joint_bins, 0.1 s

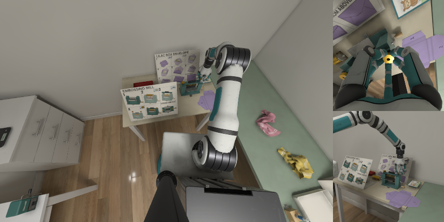R joints 7 57 70 0 52 151, 721 -83 152, 0 0 -100, -93 -37 0, 21, tips 0 -18 146, 18 -5 146, 11 15 145, -12 15 146, -18 -6 146. Torso joints 816. Base. Camera 7 190 921, 44 3 -90, 6 -100 0

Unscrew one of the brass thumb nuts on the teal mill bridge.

128 129 127 128 128 89 11 128 130 127 126 128 127 127 126 127 130 126 127 130 129 127 128 128 128 128
